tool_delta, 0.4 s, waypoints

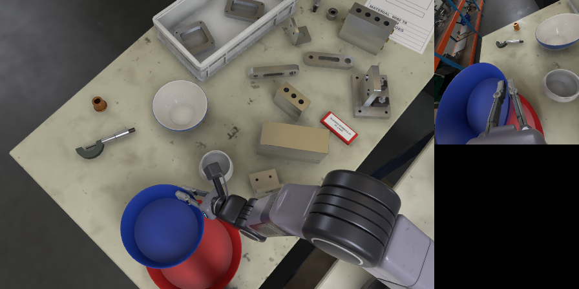R -75 808 181, -69 62 38, 59 18 78, 4. Camera 1860, -1 94 34, 100 1 0

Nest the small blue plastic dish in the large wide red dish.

R453504441501499499496
